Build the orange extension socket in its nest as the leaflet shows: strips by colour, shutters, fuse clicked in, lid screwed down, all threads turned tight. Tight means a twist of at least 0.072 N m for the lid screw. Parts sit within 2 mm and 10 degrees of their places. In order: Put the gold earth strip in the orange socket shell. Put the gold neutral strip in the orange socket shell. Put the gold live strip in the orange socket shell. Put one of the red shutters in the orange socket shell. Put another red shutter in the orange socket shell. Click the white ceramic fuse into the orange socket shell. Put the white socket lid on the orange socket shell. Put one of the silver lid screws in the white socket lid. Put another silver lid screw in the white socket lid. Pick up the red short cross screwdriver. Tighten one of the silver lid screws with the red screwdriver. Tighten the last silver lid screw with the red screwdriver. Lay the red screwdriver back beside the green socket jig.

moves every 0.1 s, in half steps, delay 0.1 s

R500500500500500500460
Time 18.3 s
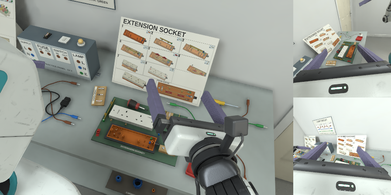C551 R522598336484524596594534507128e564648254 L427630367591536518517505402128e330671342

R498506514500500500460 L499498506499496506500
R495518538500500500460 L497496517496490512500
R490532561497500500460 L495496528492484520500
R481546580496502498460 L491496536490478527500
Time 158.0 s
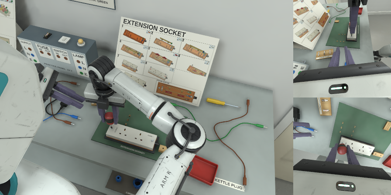C551 R473684369500600500593500462035e529630321 L444681386577564496495500400020e336669350

R500508500500618500500e498508501
R500508500500618500500e500508500
R500508500500616500500e499510498
R500508500500616500500
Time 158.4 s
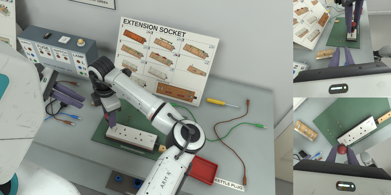C551 R473684368500600500530500405035e529631321 L444681386577564496495500400020e336668350

R500508500500610500500
R500508500500570500500
hold
R501508502500506500500
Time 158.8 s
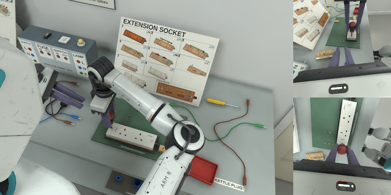C551 R472684368500600501468501405035e529631321 L444681386577564496495500400020e336667349

hold
hold
R500496500500492500500
R500486500500484500500e503476500
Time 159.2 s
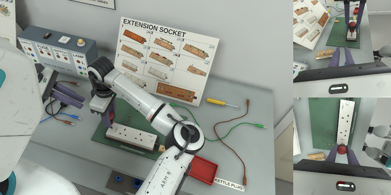C551 R472684368500600501468501405035e529631321 L444681386577564496495500400020e336667349

R501482502500476500500e504466499 Le500500500
R501486502500466500500
R500492500500438500500
R500500500500412500500
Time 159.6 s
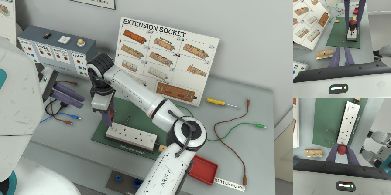C551 R473681368500600501492501400035e529627321 L444681386577564496495500400020e336667349

R498500501500400500500
R500500500500398500500
R500498500500398500500
R500500500501398502500
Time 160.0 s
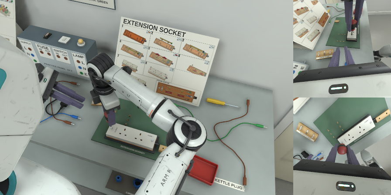C551 R472681369500600500563500422035e529626321 L444681386577564496495500400020e336667349

R498500501501396502500
R500500500500396500500
R500498500500398500500
R500500500500398500500
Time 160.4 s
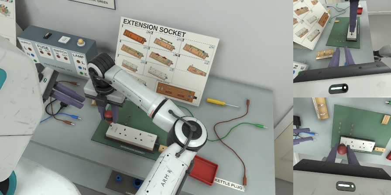C551 R472681369499600500599501489035e530626321 L444681386577564496495500400020e336667349

R500500500500398500500
R497500500500398500500
R497500500500398500500
R500502500500398500500
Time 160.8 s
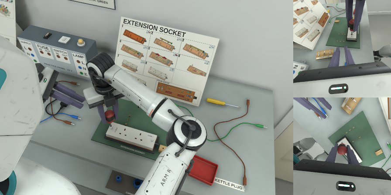C551 R472681369500600500578501562035e529626321 L444681386577564496495500400020e336667349

R502504499500398500500
R500508500500406500500
R500516500500446500500
R500520500500494500500
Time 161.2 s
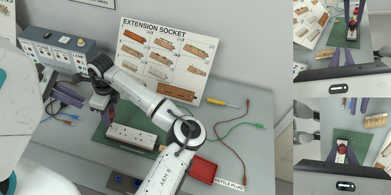C551 R472682369500600500519500598035e529627321 L444681386577564496495500400020e336667349

R500514500500534500500
R500510500498556501500
R500508500498564501500
R500510500500568500500
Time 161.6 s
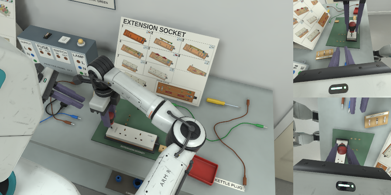C551 R472684369500600499544501590035e529627321 L444681386577564496495500400020e336667349

R500510500500578500500
R500510500500590500500
R500510500500596500500
R500510500500594500500
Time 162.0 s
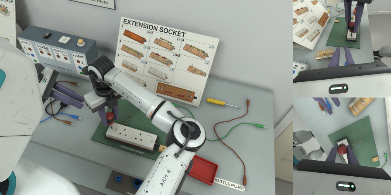C551 R472684369500600500588500548035e529628321 L444681386577564496495500400020e336667349

R500510500501580502500
R500510500501566502500
R500510500500562500500
R498510501498560501500
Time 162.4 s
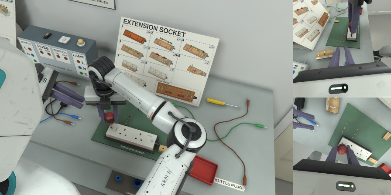C551 R473684369500600500600500494035e530628321 L444681386577564496495500400020e336667349

R498510501498560501500
R500510500500556500500
R500510500501536502500
hold
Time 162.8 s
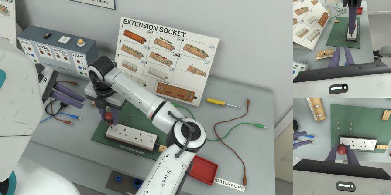C551 R473684369500600500590500456035e530628321 L444681386577564496495500400020e336667349

R498510501500506500500
hold
hold
R498508501500488503500 L514496500483486504500
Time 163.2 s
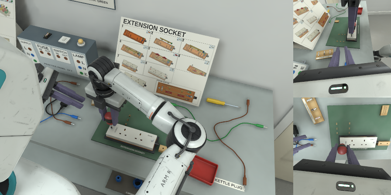C551 R473684369500600500589500454035e530628321 L444681386577564496495500400020e336667349

R498504501500474503500 L528492497463470507500
R498500501501478502500 L542490497445456509500
R498494501500488500500 L553486494433444513500
R498482501 L557484494428438517500
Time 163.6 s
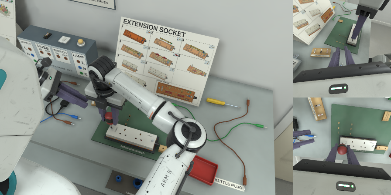C551 R473684369500600500594500467035e529628321 L451679386574567494521469407020e346667356

R500472500501496502500 L556484492428436517500
R513466501504486499500 L557484491431434517500
R526464506507470500500 L557486491431432517500
R544468510511448502500 L559486493432432519500
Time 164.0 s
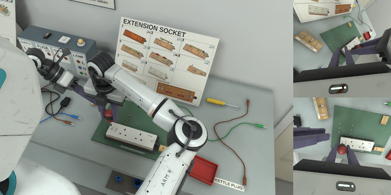C551 R474677369500600502597501476035e532624320 L464676384568573491563436456020e361664363

R558478513516428501500 L559486493435430519500e580488519
R565486512518422504500 L559488493436430521500
R564492514517422507500 L559490493438428520500
R562496515516422508500 L560488491439426521500
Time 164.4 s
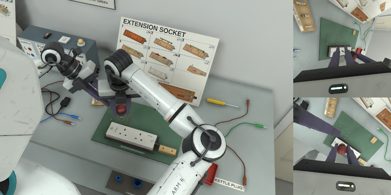C551 R487673372493599513596503528035e544626310 L477673382562578487578443526020e379661367

R562498515514422510500 L560490491440426523500
R561500513511426512500 L563494492443426523500
R558502513509430513500 L562498490447428523500
R546502509507442510500 L552504490460442519500
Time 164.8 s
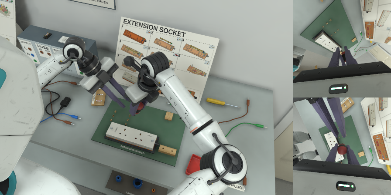C551 R500673375476596514565505576035e551630302 L491671380555582484553480583020e396655367

R532502507505460507500 L539508492472460513500
R515500504502478503500 L522506497486478505500
L507502500497492502500
hold
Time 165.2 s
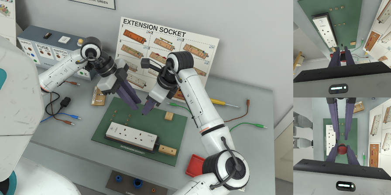C551 R506673376468594509542505590035e551631302 L498673379552584483530500595020e402653366

hold
L514522495499502498500
L526542491
L526542491
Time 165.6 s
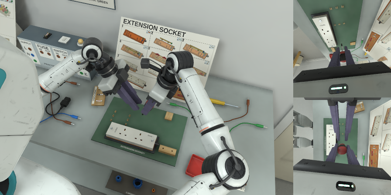C551 R506673376469595509542505590035e551631302 L500676378552583483531501595020e403655365

L518526494
L508512497
R500500500
hold
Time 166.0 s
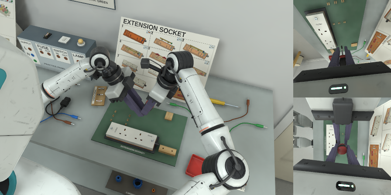C551 R506673376469595509542505590035e551631302 L503681377552583482531501595020e404656364

L500500500500500500480
hold
L500500500
hold
hold
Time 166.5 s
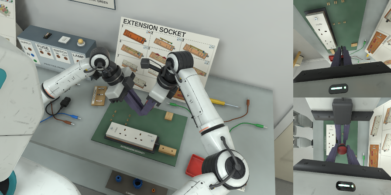C551 R506673376469595509542505590035e551631302 L503681377552583483531500595006e404656364

hold
hold
hold
R500500500500500500515
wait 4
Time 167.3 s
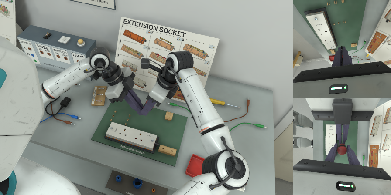C551 R506673376469595509543505590050e551631302 L503681377552583483531501595006e404656364

hold
R504486499
R514460495
R521434492
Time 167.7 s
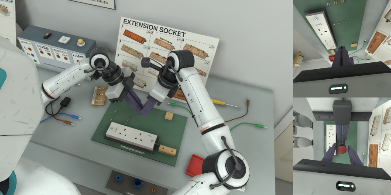C551 R507669376469595509542505590050e551629302 L503681377552583483531501595006e404656364

R527420493
R531440488501502502500 L500500503506510498500e503502498
R537482479505506507500 L500502507518528494500
R549514465508512511500 L503504510530548491500
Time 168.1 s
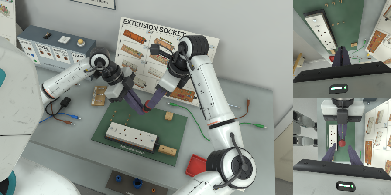C551 R514657373467594512544504589050e554625298 L503681378552583483540494591005e405656364

R565530454510518515500 L503502518541564488500
R575532447512520516500 L502504520544574486500
R578534444514520517500 L501504519546578485500
R578534447514520517500 L501506519548580485500
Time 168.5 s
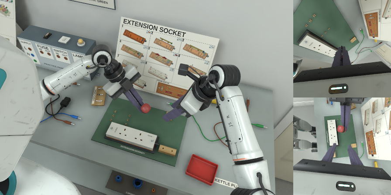C551 R530664361459587526557502582050e565632274 L503682381551584481578464551005e405652365

R577532445514520517500 L502506520550580484500
R568528451514516512500 L501508519547580484500
R554522462511512509500 L501508519546578485500
R533514477506508505500 L502508520546578485500
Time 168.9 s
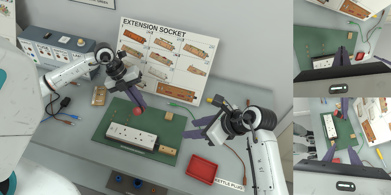C551 R545670351455580540567500575050e567633251 L504684386550585481583447483005e406648366

R513508491501504502500 L502510520547580484500
R502502499 L501512519547580484500
L501512519546580485500e512492496
L503512518544580483500e517494496
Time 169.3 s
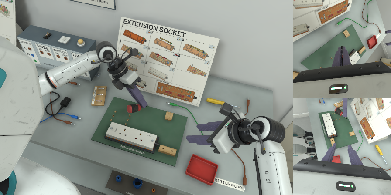C551 R546671350455579542568500573050e567633249 L504686390549585481548456424005e408645366

L503516518544580483500
L501520522547580484500
L502526520546582485500
L502532516540570487500
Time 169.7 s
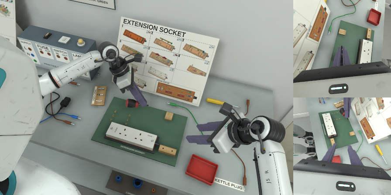C551 R546671350455579542568500573050e567633249 L505691394548586481488485402005e411643365

L501536512529550489500
L500530507515528494500
L500514503506512498500
L500502500
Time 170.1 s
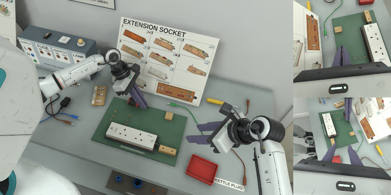C551 R546671350455579542568500573050e567633249 L505697396548586481463500407005e413644364

hold
hold
L498508501
L498518501500498500500
L497520500
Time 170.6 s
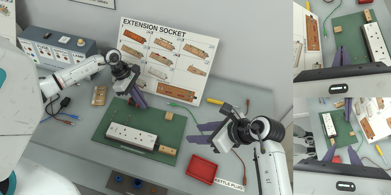C551 R546671350455579542568500573050e567633249 L505698396548586481463500407005e413645364

L500512500
L500504500
hold
hold
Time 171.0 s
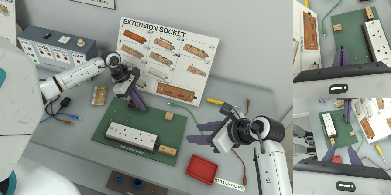C551 R546671350455579542568500573050e567633249 L505700396548586481464500407005e413646363

L500500500500500500511
hold
L500500500
hold
L500496500
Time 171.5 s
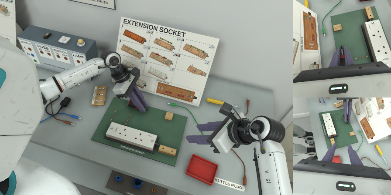C551 R546671350455579542568500573050e567633249 L505701396548586481464500407016e413646363

L500480500
L497460502500500500534
L487432506
L473412510
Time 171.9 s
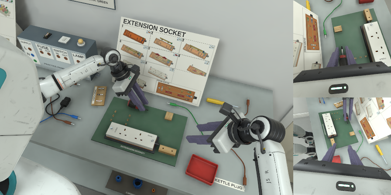C551 R546671350455579542568500573050e567633249 L504694396548586481464500407048e411643365

L463402514
L460408513
L467426512
L474448509
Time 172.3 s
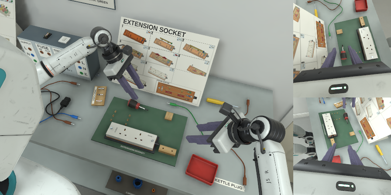C551 R546671350455579542568500573050e567633249 L496674400548586482464500407050e405635369

L486474505
L495492503
L500500500
hold
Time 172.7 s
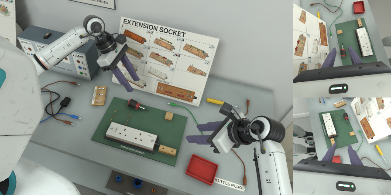C551 R546671350455579542568500573050e567633249 L494669401548586481464500407050e404633370

hold
hold
hold
hold
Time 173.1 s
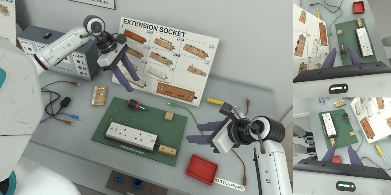C551 R546671350455579542568500573050e567633249 L494669400548586481464500407050e404633370

hold
hold
hold
hold
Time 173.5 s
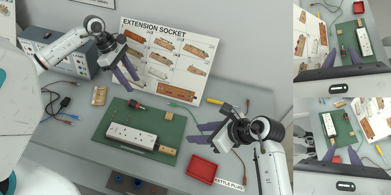C551 R546671350455579542568500573050e567633249 L494669400548586481464500407050e404633370

done
